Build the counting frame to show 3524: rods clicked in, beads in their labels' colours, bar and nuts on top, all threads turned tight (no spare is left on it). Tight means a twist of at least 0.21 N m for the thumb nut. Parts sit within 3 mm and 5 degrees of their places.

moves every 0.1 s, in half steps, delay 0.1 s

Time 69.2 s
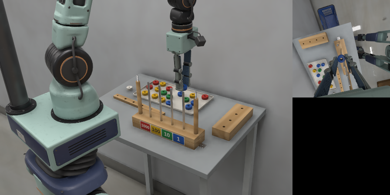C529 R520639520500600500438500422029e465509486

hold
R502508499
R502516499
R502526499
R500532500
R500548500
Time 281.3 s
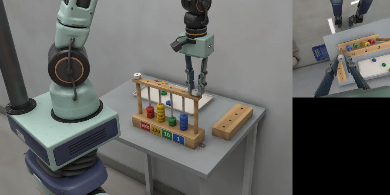C529 R530640512500600500421500562026e472511482

R500500500
hold
R500500500500476500500e506502490
R500500500500434500500
R502500499500406500500
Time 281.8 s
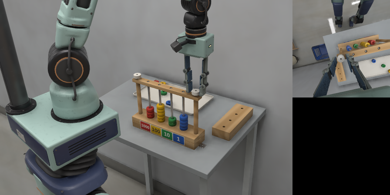C529 R530640512500600500414500550038e473511480

R500500500500398500500
R500500500500398500500
R500500500500396500500
R500500500500398500500e512504480
R500500500500398500500
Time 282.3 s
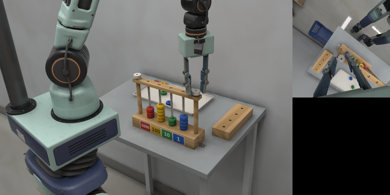C529 R530640512500600500410500457037e475511477

R500500500500398500500
R500500500500398500500
R500500500501396502500
R500500500501398502500e514506476
R500500500500398500500
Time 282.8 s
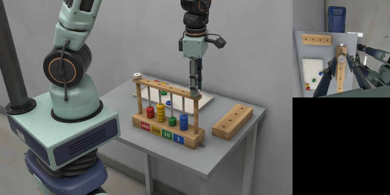C529 R530640512500600500485500401037e478512471

R500500500500398500500
R500500500500398500500
R502500499500398500500e515510469
R500500500500398500500
R500500500502398499500
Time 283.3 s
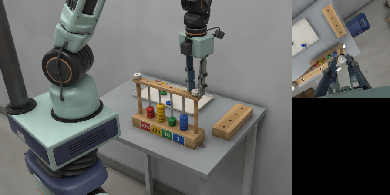C529 R530640512500600500573500432038e481515464

R500500500500398500500
R500500500500398500500e523518463
R501500502500398500500
R500500500500398500500
R500500500500398500500
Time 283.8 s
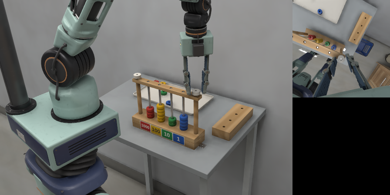C529 R530640512500600500597500522037e486519455

R500502500500398500500e527530458
R502502499500398500500
R500500500500398500500
R500500500500400500500
R500500500500400500500e528540460
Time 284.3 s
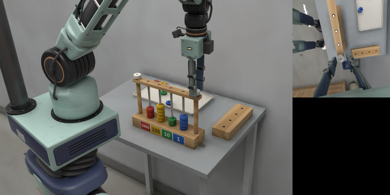C529 R530640512500600500536500593037e493528444

R502500499500398500500
R500500500500396500500
R500500500500420500500
R500500500500464500500
R500500500500492500500
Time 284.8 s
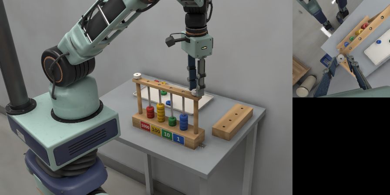C529 R530640512500600500455500589038e499536437

R498500501500500500500
R500502500500500500478
R500500500
R500500500
hold
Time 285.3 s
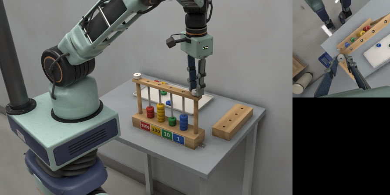C529 R530640512500600500454500589027e499536437

hold
hold
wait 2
R498500501500544500500
R498500501500586500500e481468524
R498500501500602500500
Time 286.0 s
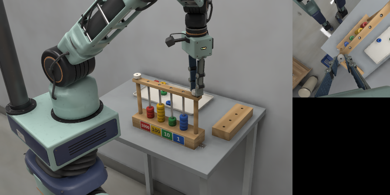C529 R530640512500600500485500599027e497533440

R498500501500602500500
R499500503500604500500
R497500504500604500500
R497500504500602500500e475470538
R498500505500604500500
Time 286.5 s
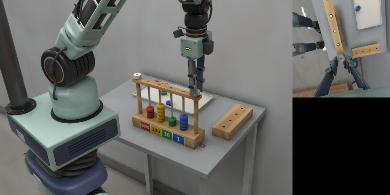C529 R530640511500600500573500568027e489523450

R498500505500604500500
R498500505500602500500
R499502507501602502500
R501502506500604500500e484484534
R501502506500602500500
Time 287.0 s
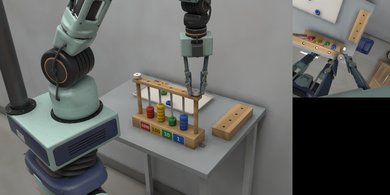C529 R530640511500600499597500478027e483516461

R501502506502604499500
R503502505502602499500
R503502505502602499500
R503502505500604500500e490492524
R505502504500604500500
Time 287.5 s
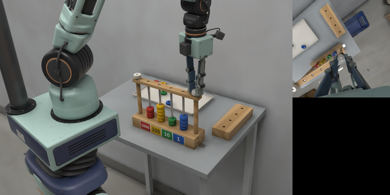C529 R529640511500600500536500407027e479513469

R505502504499602498500
R504502503499604498500
R504502503499604498500
R504502503499604498500e492498515
R503502501499602498500
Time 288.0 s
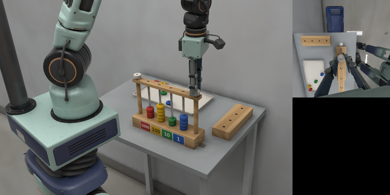C529 R529640512500600500443500418027e476512475

R504502500500604500500
R503502501500602500500
R502502499499604498500
R502502499497602499500
R502502499498602501500
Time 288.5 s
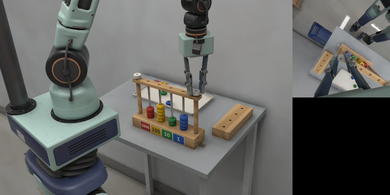C529 R530640512500600500400500501027e474511480

R501502497500604500500e496498509
R499502498500598500500
R499502498500558500500
R497502499498520501500
hold
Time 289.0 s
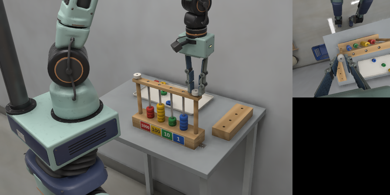C529 R530640512500600500421500562027e473511482

hold
R497502499500500500510
hold
hold
hold
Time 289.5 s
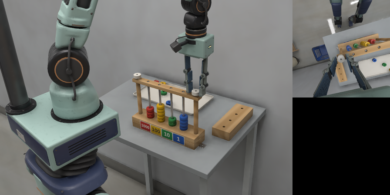C529 R530640512500600500422500562037e473511482

R501500502500492500500
R501500502500456500500
R500500500500418500500
R501500497500400500500
R500500500500396500500e510502481
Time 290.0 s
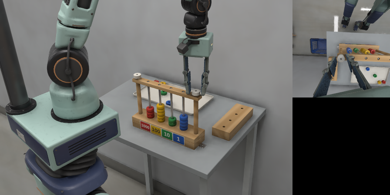C529 R530640512500600500401500515037e473511480

R501500502500398500500
R502500499500398500500
R500500500500396500500
R500500500500396500500
R500500500501398502500
